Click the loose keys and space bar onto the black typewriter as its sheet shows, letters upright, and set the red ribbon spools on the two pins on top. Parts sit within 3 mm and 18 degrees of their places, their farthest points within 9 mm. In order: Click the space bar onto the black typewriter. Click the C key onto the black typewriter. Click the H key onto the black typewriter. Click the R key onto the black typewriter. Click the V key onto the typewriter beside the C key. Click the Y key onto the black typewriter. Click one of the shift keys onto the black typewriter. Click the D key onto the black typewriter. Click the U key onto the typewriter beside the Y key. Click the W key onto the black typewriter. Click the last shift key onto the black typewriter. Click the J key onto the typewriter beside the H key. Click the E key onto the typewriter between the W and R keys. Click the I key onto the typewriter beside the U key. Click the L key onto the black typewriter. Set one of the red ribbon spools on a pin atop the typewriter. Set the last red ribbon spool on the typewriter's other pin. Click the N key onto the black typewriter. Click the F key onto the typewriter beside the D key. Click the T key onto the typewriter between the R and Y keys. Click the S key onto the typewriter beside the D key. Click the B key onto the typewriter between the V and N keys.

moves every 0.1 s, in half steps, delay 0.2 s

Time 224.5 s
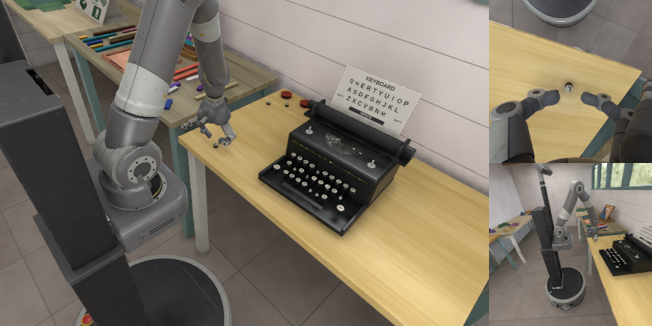C542 R481688488499600509417494555035t500470658i530625657m500528661r470624658e470540425

R500524500500504500500t500503500m500494500
R500518500t500502500m500494500
R500510500t500503500m500494500
R500506500t500504499m500494499
Rt500504499m500494499
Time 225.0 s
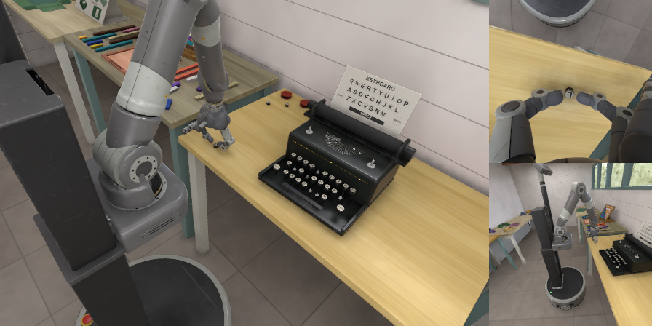C542 R481693488500600509419495558020t500476658i530625657m500520661r470624658e471542429

Rt500504500m500495500
Rt500504500m500495500
Rt500500499m500499499
Rt500501499i500495504m500497498r500498501
Ri500493506r500496503
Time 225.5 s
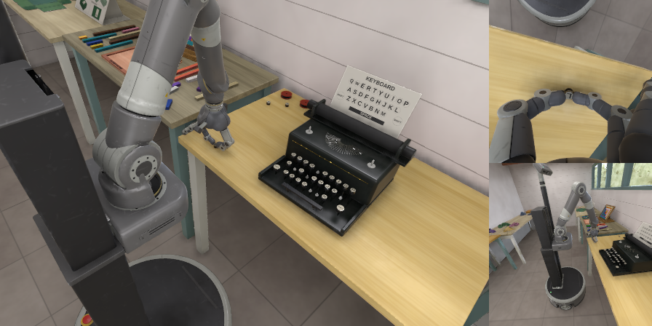C542 R481694488500600509419495558010t500480659i530625657m500513661r470624658e471542429

Rt500502499i500493506m500496499r500496503
R501498498i500492506r500499501
R503488495i500493505
R509474484i500494504r500502498
R525464461
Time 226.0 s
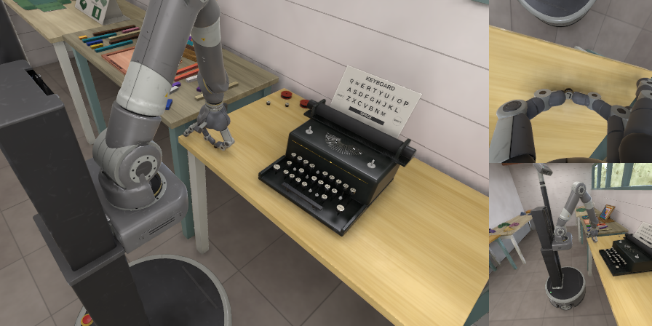C542 R481694488500600509419495558009t500480658i530616664m500512660r470615665e471542428

R543458437
R561460415r500497502
R570468402i500499501r500495504
R577476399
R580480401
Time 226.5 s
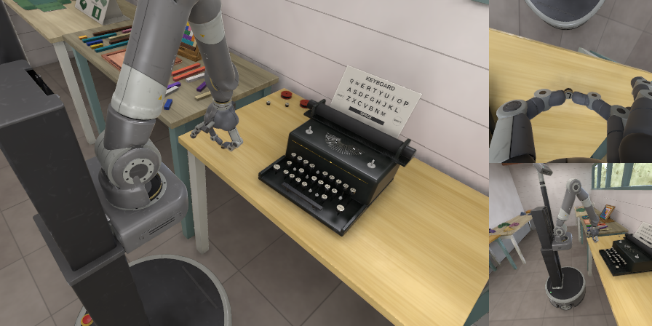C542 R492684472500600509419495558009t500480658i530612667m500512661r470615665e468535410

R587484405498498499500r500500499
R592488410
R597490415r500500499
R603492418r500499501
R608492426498498499500
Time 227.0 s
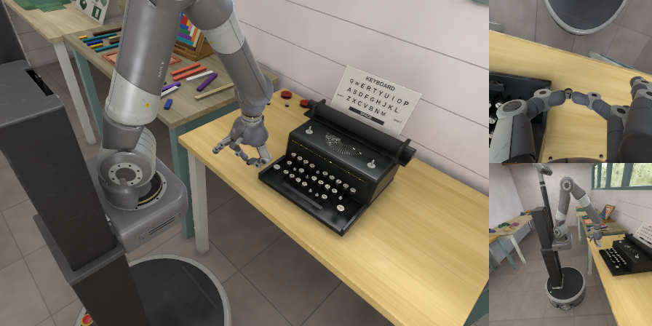C542 R516679446500600509418495557009t500480658i530611668m500512661r470612667e470533397

R612492433
R615490442
R616488447
R618484452
R617486457
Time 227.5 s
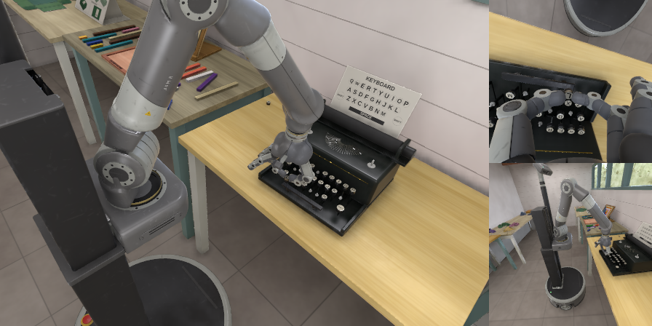C542 R543677428500600509417495556009t500480658i530611668m500512661r470611668e481537391

R606490464500498500500
R590496471
R568502479499500497500
R546508488
R525510496
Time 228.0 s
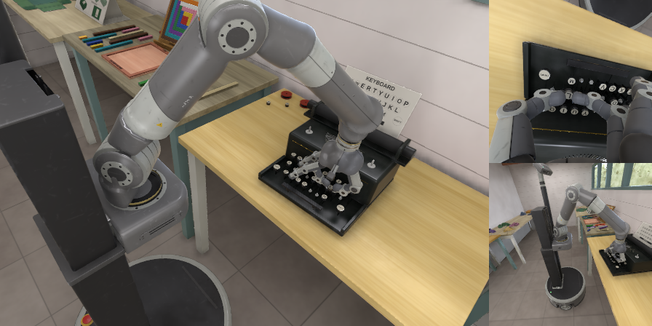C542 R575674416499600509417494555009t500480658i530611668m500512661r470611668e499549385

R510510499
hold
R500502500
hold
hold
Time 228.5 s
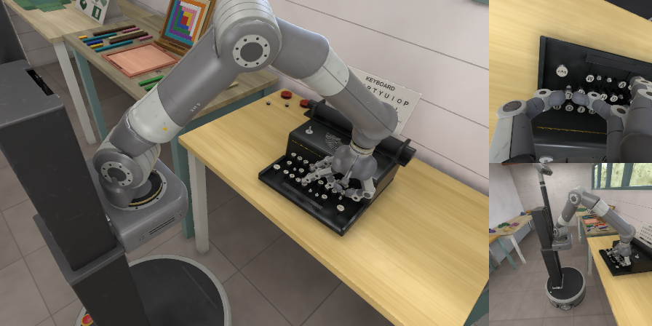C542 R580676415500600509417495556009t500480658i530611668m500512661r470611668e502551385

hold
R499500502500498500500
R500504504500496500500
R501508503500496500500
R499508502
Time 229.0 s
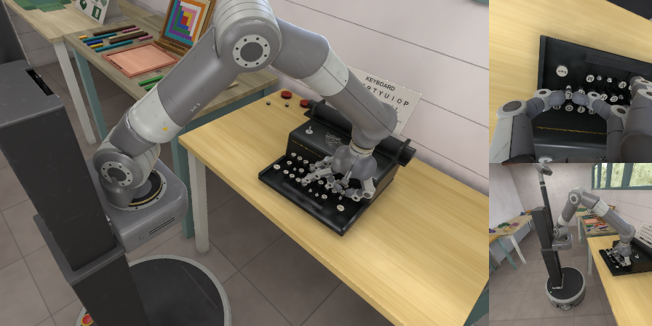C542 R580676415500600509416495555009t500480658i530611668m500512661r470611668e502551385

R500508500500498500500
R500510500
hold
hold
hold
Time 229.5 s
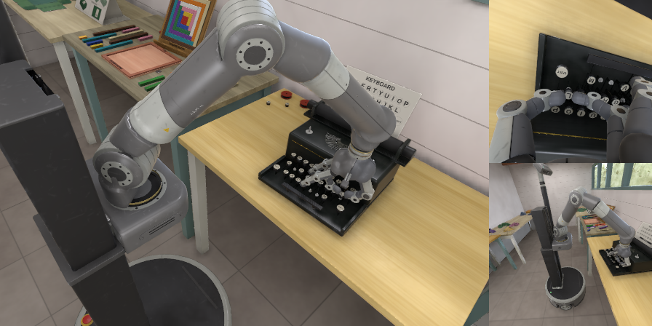C542 R580679416500600509415495553009t500480658i530611668m500512661r470611668e504553385

Rt500501500m500498499
R500502500t500499500m500499500
R500498500t500498500m500502500
R500494500t500497500m500503500
Rt500498500i500504497m500506500r500504497
Rt500501500i500509494r500509494
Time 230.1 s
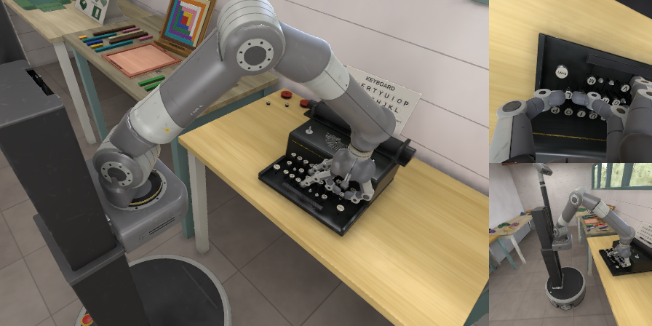C542 R580678416500600509415495553011t500479658i530611668m500513661r470611668e503552385

Rt500502500i500511492r500511492
Ri500509493r500509493
R500500500499500502500t500506500i500506495m500495500r500506495
R502500501498502503500t500506500
R502500501496502507500m500494500
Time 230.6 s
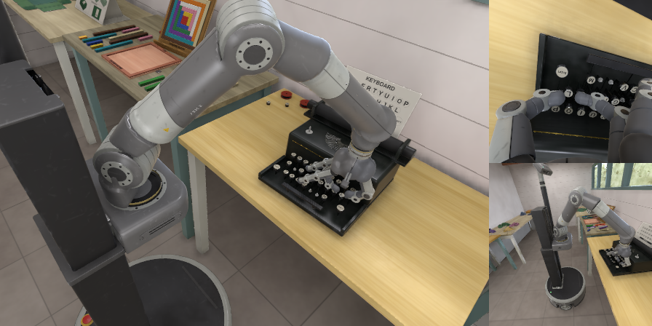C542 R580678416499600509415495553015t500479658i530622659m500518661r470622659e503553385

R502500501495502509500t500504500m500494500
R502502501495504509500t500504500m500494500
R502506501m500495499
R501512503499500502500t500504499
R500512500t500505499
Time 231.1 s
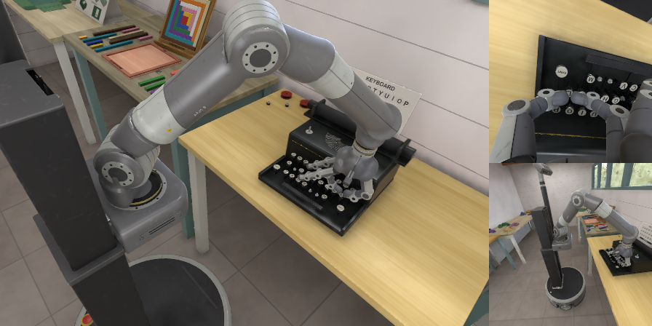C542 R580678416494600505417492555001t500485658i530624658m500509661r470624658e506555387

R497514501t500500499i500499500m500497499r500499500
R497514501i500498502m500497499r500498502
Ri500498502r500498502
R497502501r500499500
R497494501i500499500
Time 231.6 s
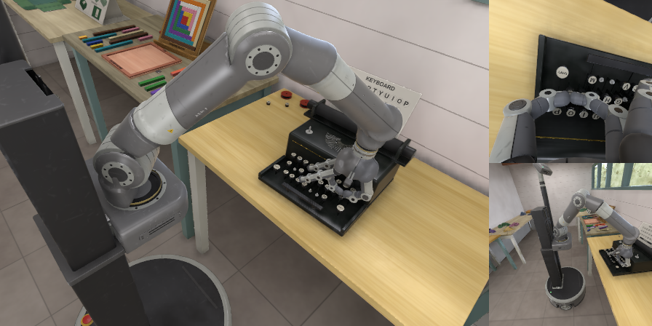C542 R581680416493600505417492555000t500488657i530621661m500508659r470621661e507556388

R497492501r500499500
Ri500499500r500497503
Rt500501500i500497503
Rr500496503
R500498500r500499501
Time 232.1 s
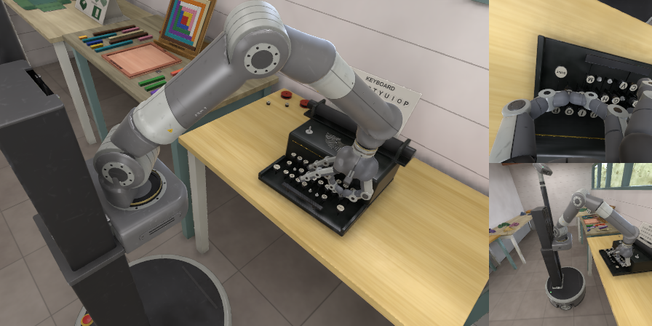C542 R580678416493600505417492555000t500487657i530619662m500507660r470619661e507555388

R500488500t500497500i500500499m500504500r500502498
R495474504t500489502i500505496m500513500r500507494
R478454515498500499500t500485501i500509492m500519500
R457438526t500486501m500517500r500509492
R436436539498500496500i500505496m500510500r500509492
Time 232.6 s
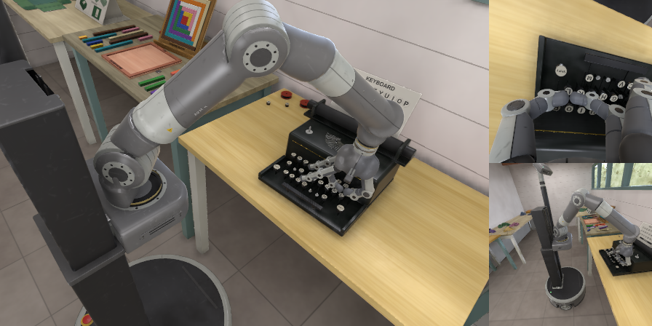C542 R580676416493600505417491555004t500484658i530616665m500511660r470617664e505554388

R424442548496500495500i500505496r500505496
R420440551496500495500t500499499i500503497r500504496
R424436548496500495500r500502498
R433438540
R447446532498500499500i500503497
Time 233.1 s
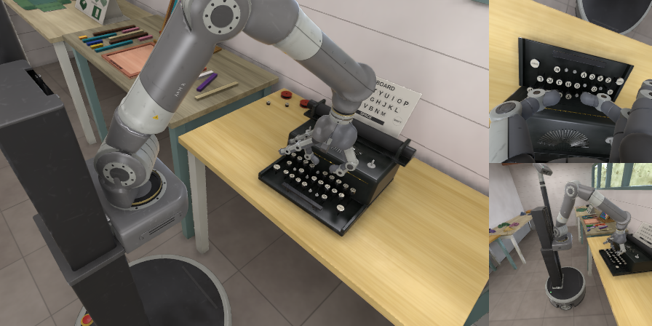C542 R563659427497600502417497555034t500470658i530624658m500527660r470623658e486540392

R463464525498500499500
R471480518
R484496512
R495506504
hold
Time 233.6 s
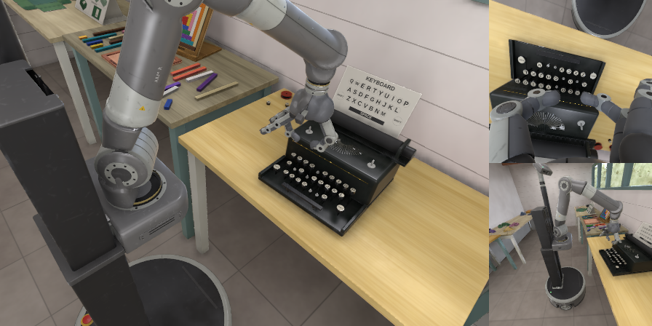C542 R549647436500600500417500556033t500471658i530622660m500527660r470625657e470533395

R500502500500500500500
hold
hold
B501500500
B509500500
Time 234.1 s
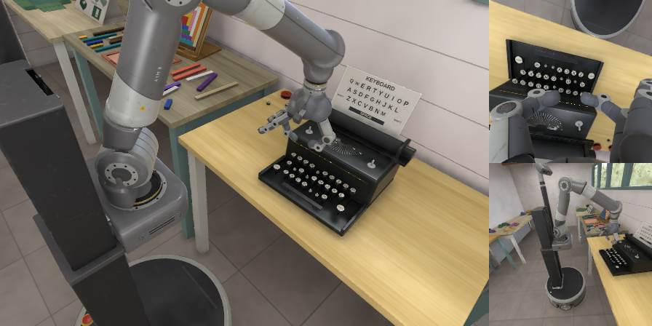C542 R548648436500600500417500556033t500471658i530622660m500527660r470625657e471533395

B523500500
B537500500
B548500500
B553500499
B553500499
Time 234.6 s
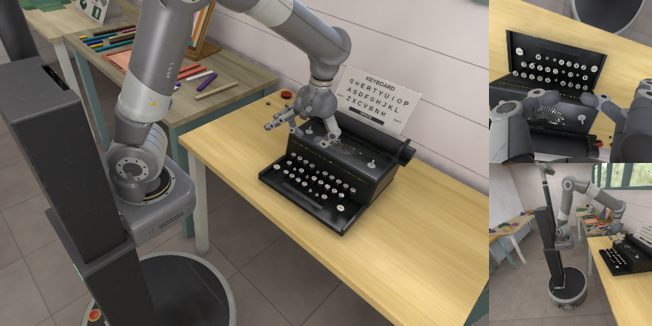C542 R557648444500600500417500556033t500471658i530622660m500527660r470625657e482533405

B546500500
B535500500
B520500500
R498498496
hold
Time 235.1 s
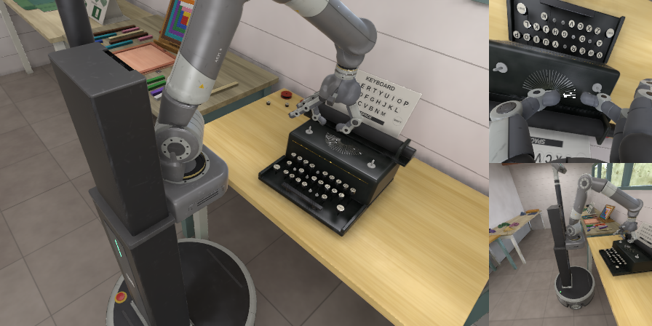C542 R575648460500600500417500556033t500471658i530622660m500527660r470625657e497533418

hold
hold
hold
hold
hold
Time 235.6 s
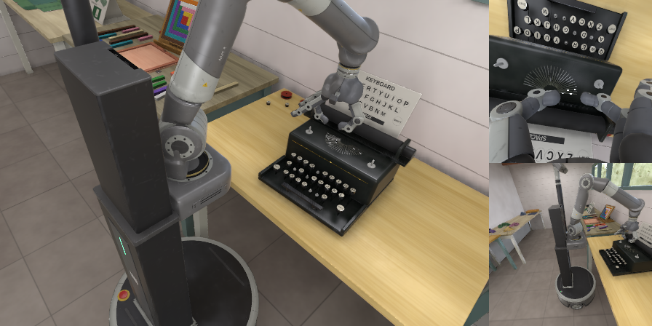C542 R576648460500600500417500556033t500471658i530622660m500527660r470625657e498533419

Rt500494507m500506506
Rt500478517m500524517
Rt500455520m500547519
Rt500446512m500552511
Rt500461503m500533502
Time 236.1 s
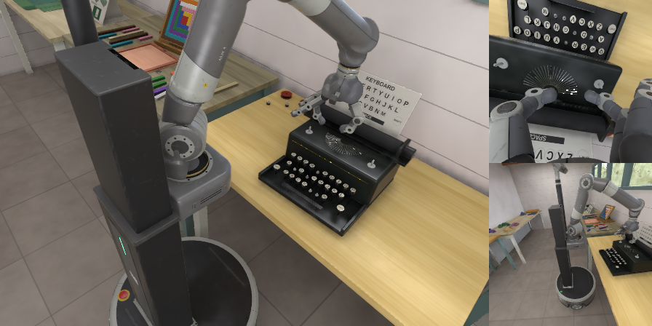C542 R576648460500600500417500556061t500458669i530622660m500543673r470625657e498533419

Rt500476497m500519498
Rm500508498
hold
R500498500t500502499i500503497m500497499
R495490504t500511500m500488500
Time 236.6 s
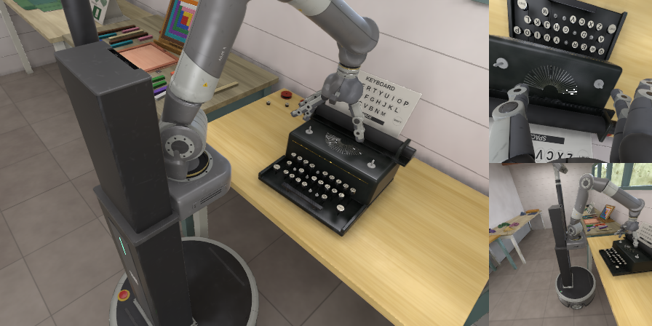C542 R576648460500600500417500556152t500408676i530622660m500590678r470625657e498533419

R489478512t500511500m500488500
R469470533503498499500t500510499m500489500
R448468558505496499500t500508499m500489500
R433472579505494499500t500507500m500489500
R427478594505494499500t500506500m500489500
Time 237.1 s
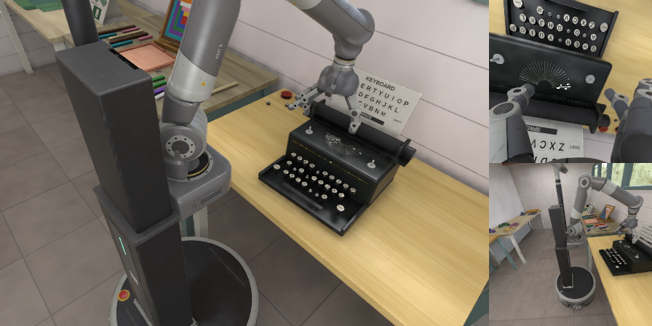C542 R569642468501600502416499554128t500422676i530621660m500573678r470625657e491531420

R428486601507494500500t500507500m500489500
R432490606510492499500t500508500m500489500
R443494610510492499500t500508500m500489500
R454498616511492497500t500508500m500495500
R472506620511490497500t500509500m500496500
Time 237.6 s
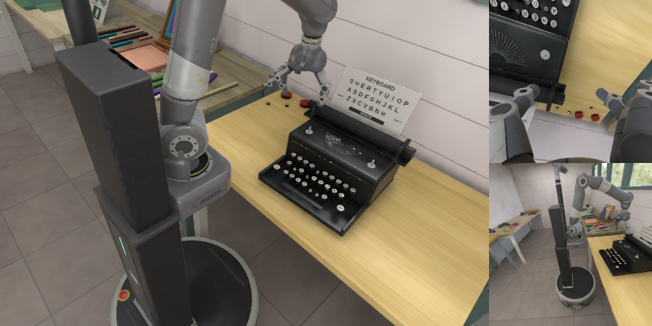C542 R550638496502600509413498549101t500432676i530621660m500556678r470625657e486530424

R492512622511490497500t500509500
R512526620511490497500t500506500m500499500
R530538616511492497500t500507500i500502498m500484499r500497502
R545552607511492497500t500500499i500503497m500499500r500499500
R554562598512492495500t500502499r500501499
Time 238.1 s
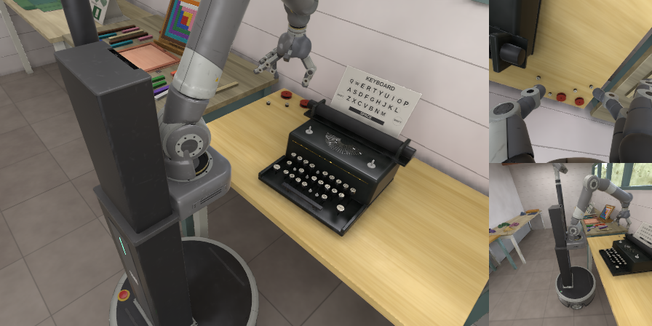C542 R549643529504598517409496541085t500442676i530621660m500550678r470624657e502538437

R561568591510494494500t500502499i500505496
R565572584509494496500t500503500
R566578577507494495500
R568582569507496495500m500501500
R562576561507496495500
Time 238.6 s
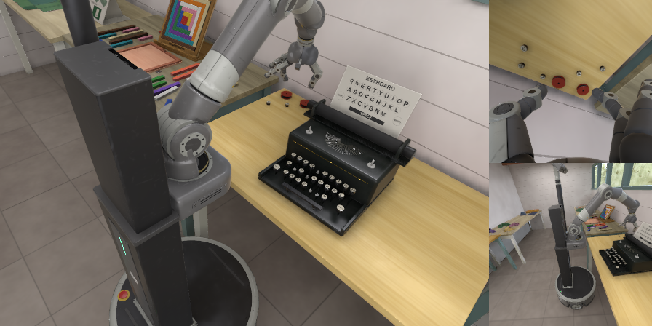C542 R565662555505597524406496535083t500445676i530624657m500552678r470625656e521557456

R553568549
R539556532505498496500
R528544519
R518528508
R508516502
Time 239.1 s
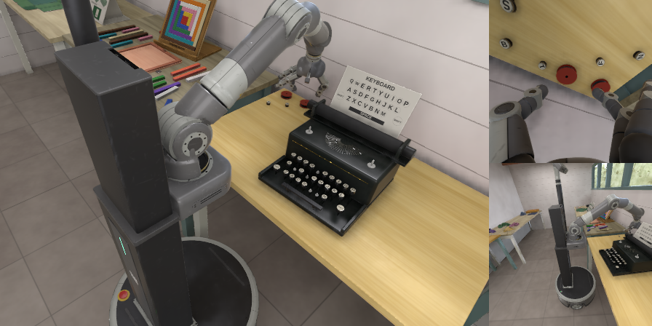C542 R576678567506596528405497532083t500445676i530625657m500552678r470625656e530574467

R504506500
hold
hold
R500500500
hold
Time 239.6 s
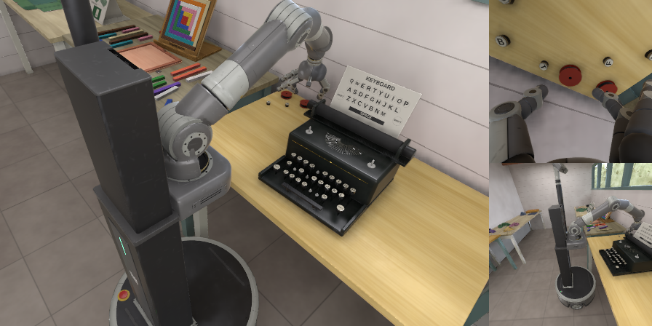C542 R578681568507596528405497532083t500445676i530625657m500552678r470625656e531576467

hold
R499510497t500503500m500497500
R498522496502500501500t500505500m500495500
R498532496
R498534499t500505500m500495500
R498532499t500505500m500495500
R498526499t500505500m500495500
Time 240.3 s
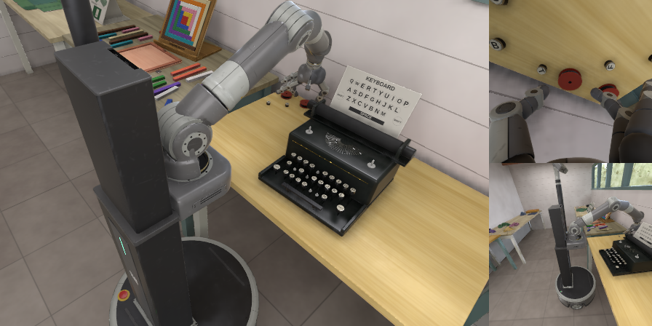C542 R577685567507595529405497532076t500449676i530625657m500548678r470625656e532577467

R501518498t500505500m500495500
R500510500t500505500m500495500
R500504500t500505500m500495500
Rt500505500m500495500
Rt500505500m500495500
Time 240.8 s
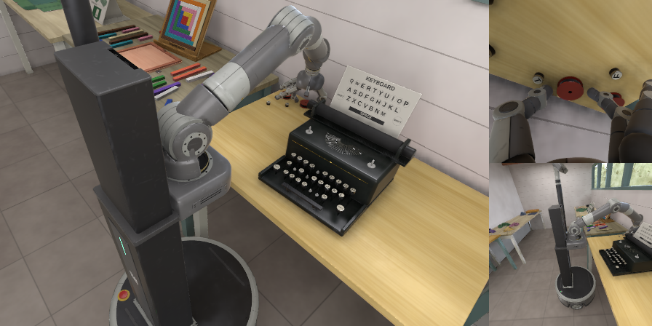C542 R577691567507595529405497532064t500455676i530625657m500542678r470625656e533580468

Rt500505500m500494500
Rt500505500m500494500
Rt500505500m500494500
Rt500505500m500494500
Rt500505500m500494500
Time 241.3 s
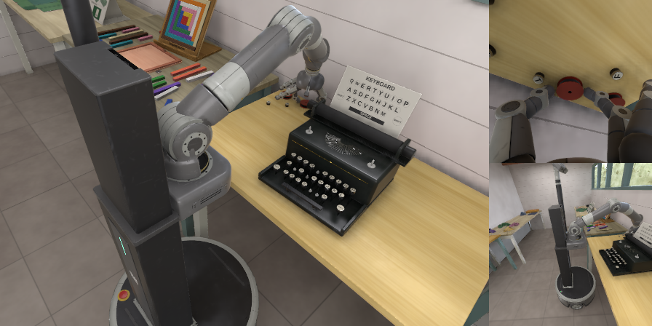C542 R577691567507595529405497532051t500459676i530625657m500533678r470625656e533580468

Rt500503500i500498501m500496499r500498502
Rt500503499i500495504m500496498r500494505
Ri500493506r500493506
Ri500494505r500492506
Ri500493506r500493506
Ri500494505r500493505
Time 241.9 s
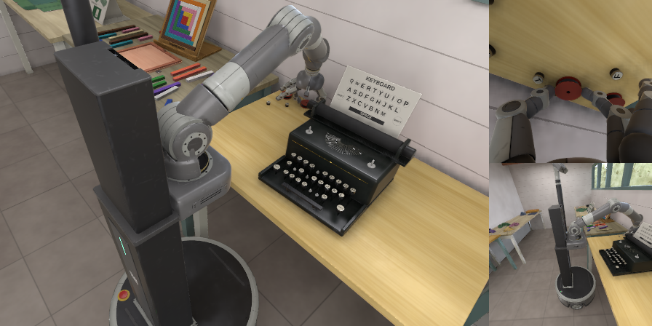C542 R577691567507595529405497532048t500459676i530620661m500530678r470620661e533580468

hold
Ri500499501
R498490499i500501499r500499501
R498470499i500503498
R499436497
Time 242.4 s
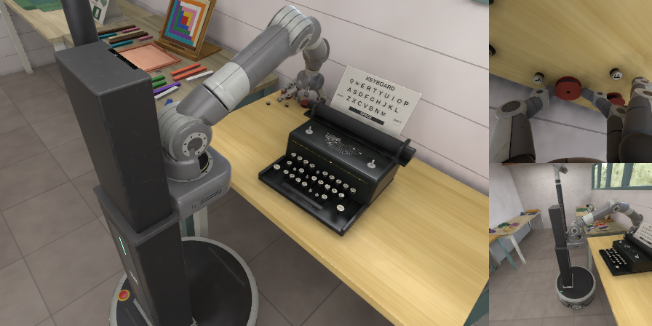C542 R577691567507595529405497532048t500459676i530614666m500530678r470611667e533580468

R497408494
R494388487
R490378478
R483378465499502502500
R478384450499504502500
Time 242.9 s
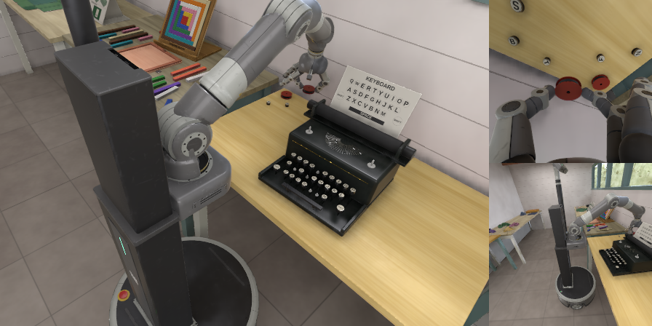C542 R576668565507595529405497532048t500459676i530615665m500530678r470611668e529570463

R471398430497506501500
R466416411497508501500
R461442395499508502500
R461464383499508502500
R465482376497510501500
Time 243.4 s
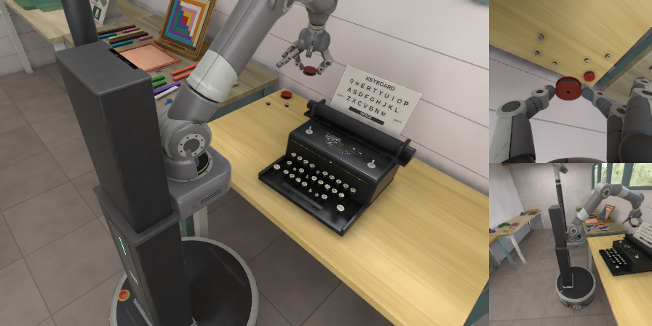C542 R568641547508595529407497537048t500459676i530615665m500530678r470611668e517549447

R470494372497512501500
R480500371498512503500
R492502370498512503500
R506502370497512501500
R516502368497512501500
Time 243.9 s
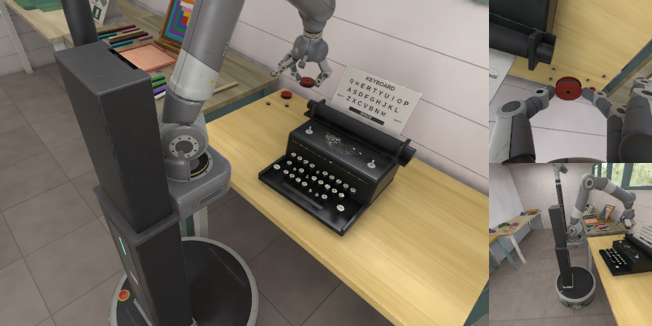C542 R561637512511595528412496547048t500459676i530615665m500530678r470611668e495533426

R532504373499512502500
R546504376499512502500
R558504383497512501500
R567504388497512501500
R577506394499512502500
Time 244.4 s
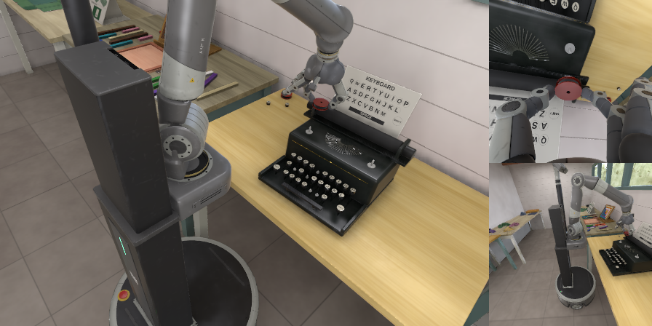C542 R569637477514595526418496556048t500459676i530615665m500530678r470611668e480529419

R583506400500512500500
R586508407498512499500
R586510411498510499500
R582514422498508499500e561520470
R569516436499508497500e554520471
